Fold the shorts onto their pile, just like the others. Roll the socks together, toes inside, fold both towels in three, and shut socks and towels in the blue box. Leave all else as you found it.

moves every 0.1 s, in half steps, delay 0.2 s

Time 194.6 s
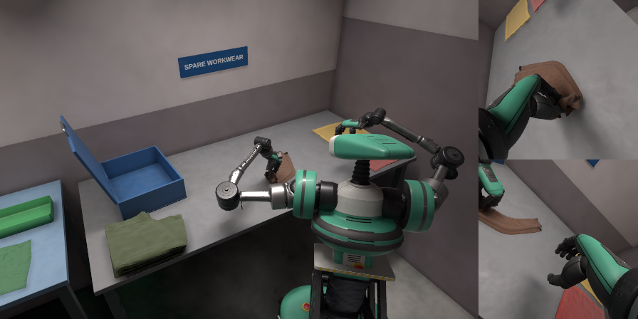C533 R623697596486598516436479574048t515515625i521579626m504578626r487579621l473581609e709687525 L533736578479597488426476438001t514465626i522449626m504448626r487453621l472451609e479704503

L510502507491500509500i497520491
L511504509493500507500
L511506509493500510500t505461481
L510506507493500510500
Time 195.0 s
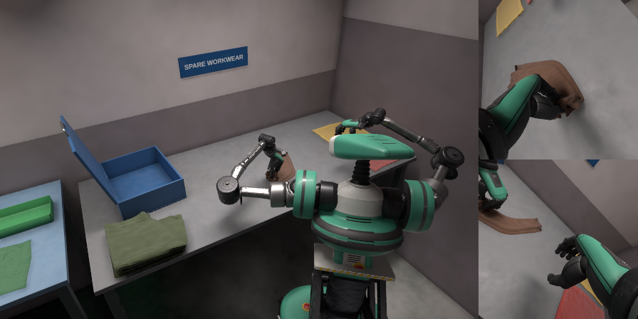C533 R623697596486598516436479574048t515515625i521579626m504578626r487579621l473581609e709687525 L535736580473595482427468439001t514465626i522449626m504448626r487453621l472451609e480703510

L510506507494500509500m501512494
L509506506495500506500
L508506504495500506500
L505504504496500505500
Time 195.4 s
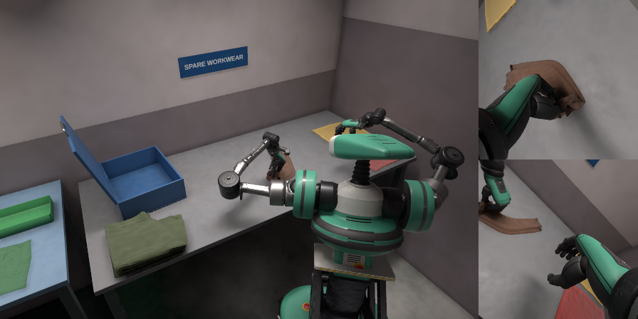C533 R623697596486598516436479574048t515515625i521579626m504578626r487579621l473581609e709687525 L537738581468592478429461441001t515465626i522449626m507448626r487453621l472451609e481701516

hold
hold
hold
L500500500
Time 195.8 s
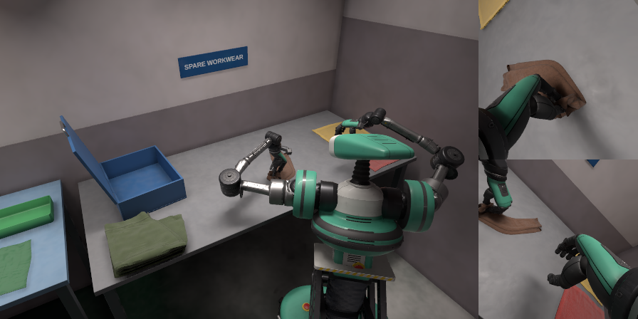C533 R623697596486598516436479574048t515515625i521579626m504578626r487579621l473581609e709687525 L537738582466591477430459441001t515465626i522449626m507448626r487453621l472451609e482701518

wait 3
L500500500
L503502500500500497500
L504502502502500496500
L502502503502500496500
L501502502502500496500
L501502502502500496500
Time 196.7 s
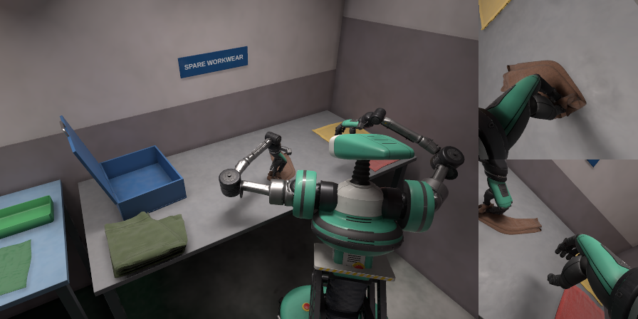C533 R623697596486598516436479574048t515515625i521579626m504578626r487579621l473581609e709687525 L538739582468592478429461441001t515465626i522449626m507448626r487453621l472451609e481701518

L503502500
L504502502503500498500
L504502502503500498500
L501502502502500496500
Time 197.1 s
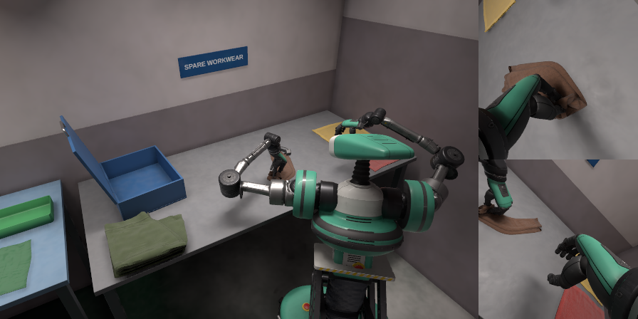C533 R623697596486598516436479574048t515515625i521579626m504578626r487579621l473581609e709687525 L538739583470593479429463440001t515465626i522449626m507448626r487453621l472451609e481701517

hold
L500500500
hold
hold
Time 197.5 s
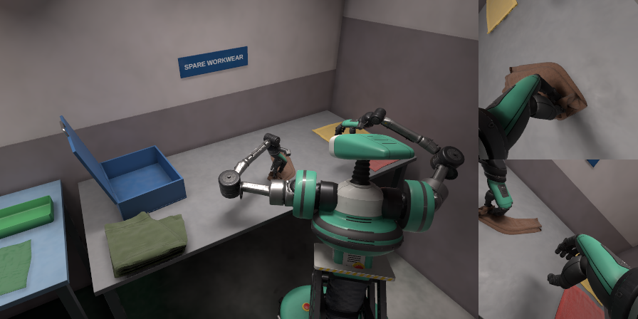C533 R623697596486598516436479574048t515515625i521579626m504578626r487579621l473581609e709687525 L539740583472594480428466440001t515465626i522449626m507448626r487453621l472451609e481701516

L504500502505500497500t504465484i497516493m498509495r500498501l500498501
L506498505507500493500t501486494i499500498m497496498r500492501l497489502
L509498506509500491500t500510498i500481501m498483500r498475501l499478502
L509498506509500491500t499520499i498473501m499480500r499474500l500477500
L509500506509500491500t500524500i498478499m499483500r501481500
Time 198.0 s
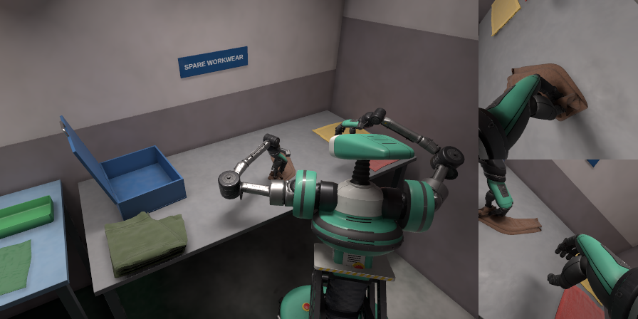C533 R623697596486598516436479574048t515515625i521579626m504578626r487579621l473581609e709687525 L540740584476596485426472438014t515467624i523438626m505437626r486436623l470434611e481702515

L507498507507500490500t500513500m499489499r502491499l502492499
L506498505507500490500t500504500i498498499l502494499
L506498505510500490500t500499500m500498500l501496499
L508500504510500490500t500499500
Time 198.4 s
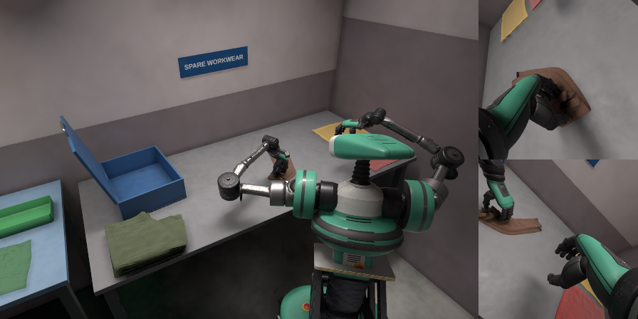C533 R623697596486598516436479574048t515515625i521579626m504578626r487579621l473581609e709687525 L542740586482598489425479437047t515485624i521422625m504423625r487423622l472422610e480702513

L508500504507500490500
L506500505507500490500
L506502505509500491500
L506502505509500491500
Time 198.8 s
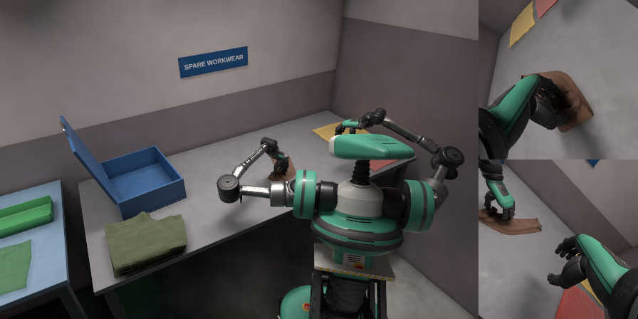C533 R623697596486598516436479574048t515515625i521579626m504578626r487579621l473581609e709687525 L544740587489599496424489436046t515484624i521423626m504423625r488422622l472420609e480703510

L505502504507500490500
L505502504507500490500
L505500504507500490500
L504494502505500494500
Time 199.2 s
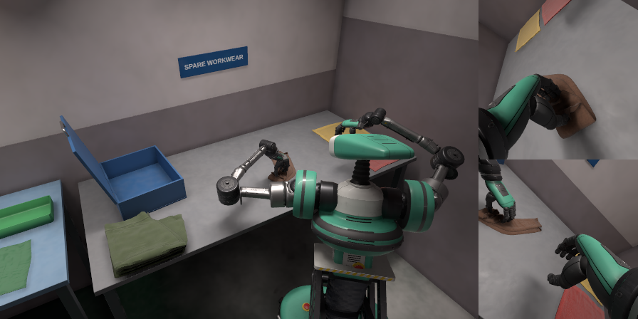C533 R623697596486598516436479574048t515515625i521579626m504578626r487579621l473581609e709687525 L545740588496600501423498436046t515484624i521423626m504423625r488422622l472420609e479703507

L502486499504500495500
L499474498e498506494
L495468496504500495500e500510493
L491468494504500495500
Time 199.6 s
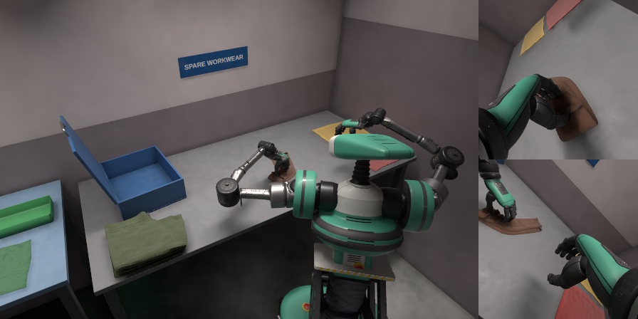C533 R623698596486598516436479574048t515515625i521579626m504578626r487579621l473581609e709687525 L545737589499600504423502436046t515484624i521423626m504423625r488422622l472420609e479704505

L487470489
L483474483503500498500
L478476479503500498500
L477484482
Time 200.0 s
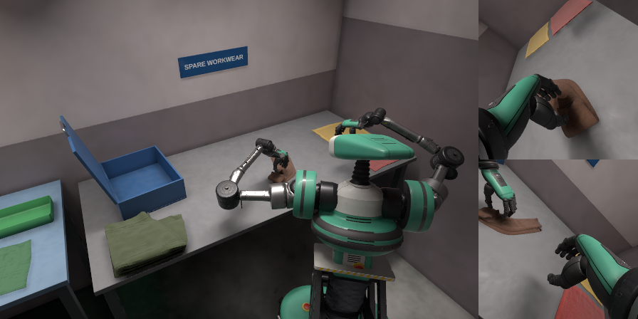C533 R623697596486598516436479574048t515515625i521579626m504578626r487579621l473581609e709687525 L543731586502600507424506436046t515484624i521423626m504423625r488422622l472420609e479705501

L482490486500500497500
L490496493
hold
hold
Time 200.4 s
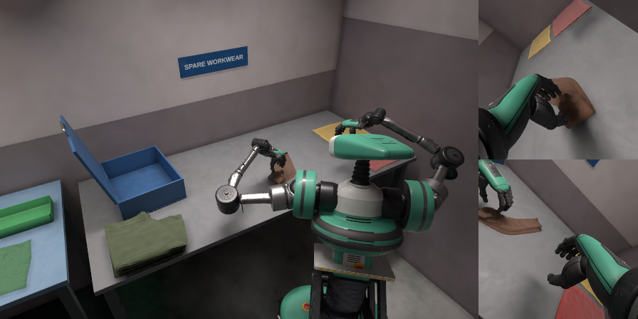C533 R623697596486598516436479574048t515515625i521579626m504578626r487579621l473581609e709687525 L540730584503600507424507436046t515484624i521423626m504423625r488422622l472420609e479706496

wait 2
L497504495t500503500i500497500m500497500r500497500l500497500
L493508493500500503500t500505500i500495500m500495500r500495500l500495500
L489516491498500504500
L489522491
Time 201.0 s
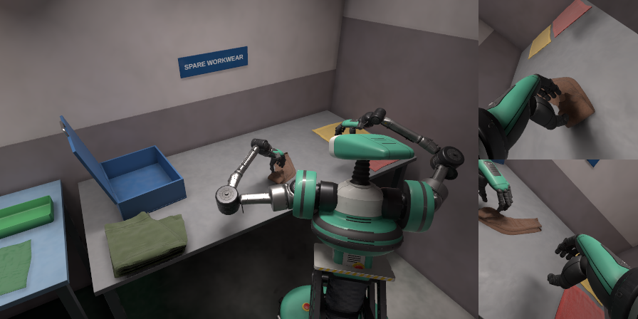C533 R623697596486598516436479574048t515515625i521579626m504578626r487579621l473581609e709687525 L539730583503600507424507436049t515485624i521421626m504421625r488421622l472418609e479706495

L489526491497502502500
L490528493496502505500
L493528493496500505500
L497528495496500505500
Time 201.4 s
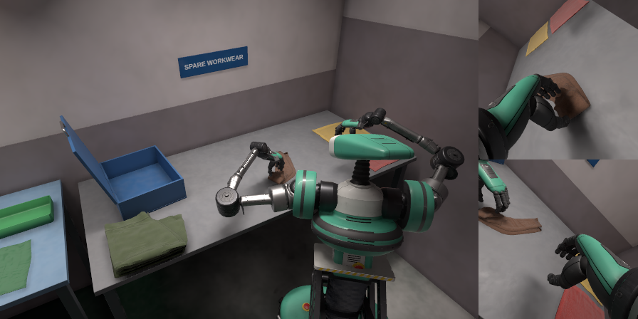C533 R623697596486598516436479574048t515515625i521579626m504578626r487579621l473581609e709687525 L537735582501600505423504436056t515488624i521418626m504418625r488418622l472415609e479706493

L498524497
L499518498498500504500e500506503
hold
L500500500500500500500
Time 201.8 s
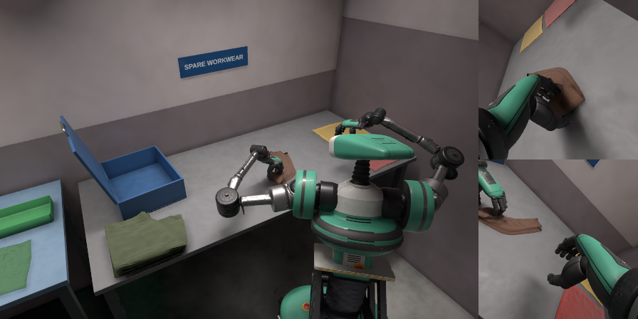C533 R623698596486598516436479574048t515515625i521579626m504578626r487579621l473581609e709687525 L536741581498600503423500436056t515489624i521418626m504418625r488418622l472415609e479706492

hold
hold
hold
L496500498
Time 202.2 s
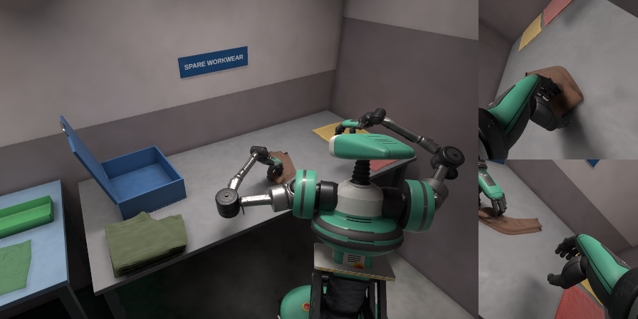C533 R623698596486598516436479574048t515515625i521579626m504578626r487579621l473581609e709687525 L536741581498600503423500436056t515489624i521418626m504418625r488418622l472415609e479707493

L494500495
L489500491
L486498488
L482498486
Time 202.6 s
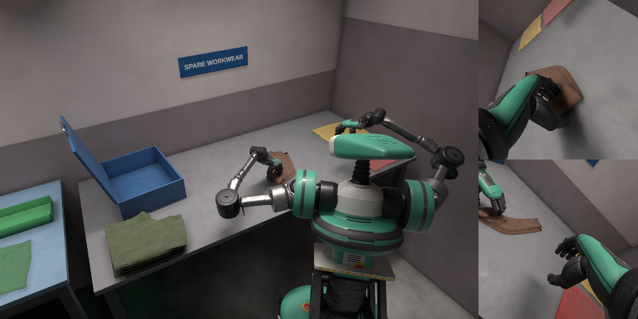C533 R623697596486598516436479574048t515515625i521579626m504578626r487579621l473581609e709687525 L534741580498600503423500436056t515489624i521418626m504418625r488418622l472415609e479707491

L482500486
L482500486
L484500484
L484500484
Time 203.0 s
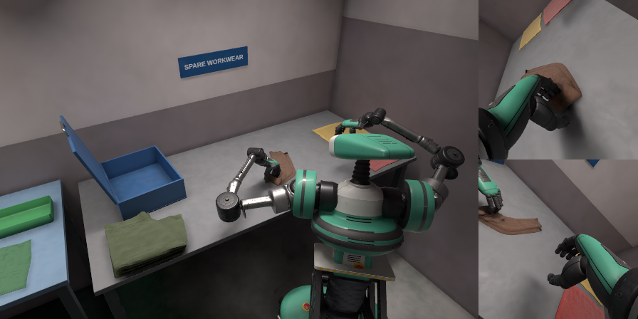C533 R623697596486598516436479574048t515515625i521579626m504578626r487579621l473581609e709687525 L531741577498600503423500436056t515489624i521418626m504418625r488418622l472415609e480708487

L485500486
L487498489500498500500
L490498493
hold
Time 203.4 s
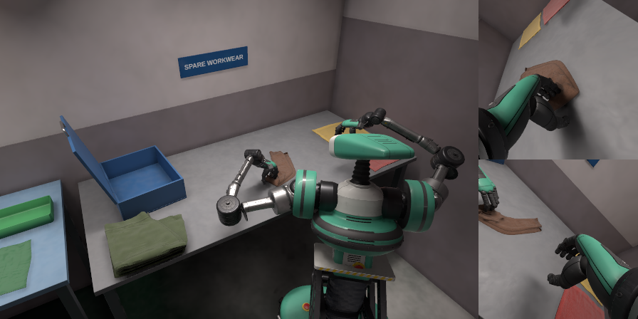C533 R623697596486598516436479574048t515515625i521579626m504578626r487579621l473581609e709687525 L528741574498600503424500436056t515489624i521418626m504418625r488418622l472415609e481709483

hold
hold
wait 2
L502490499
L504482502
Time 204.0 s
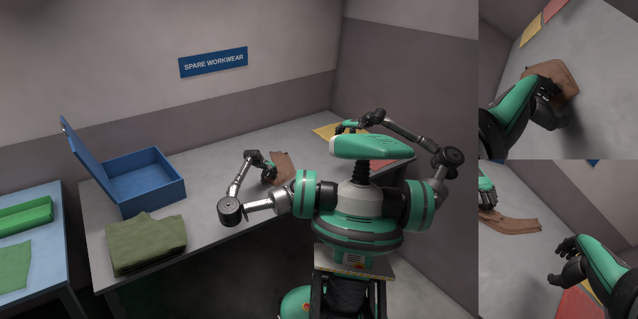C533 R623697596486598516436479574048t515515625i521579626m504578626r487579621l473581609e709687525 L527741574498600503424500435056t515489624i521418626m504418625r488418622l472415609e481709482

L509478506
L515484511497500500500
L526490519
L533496526
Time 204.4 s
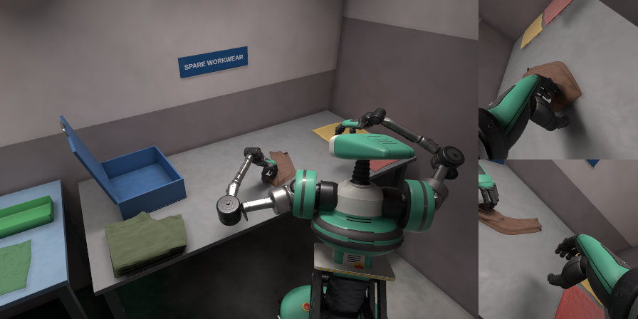C533 R623697596486598516436479574048t515515625i521579626m504578626r487579621l473581609e709687525 L530737575498600502424500436056t515489624i521418626m504418625r488418622l472415609e480708485

L537498530
L537502530
L529510523
L522518517
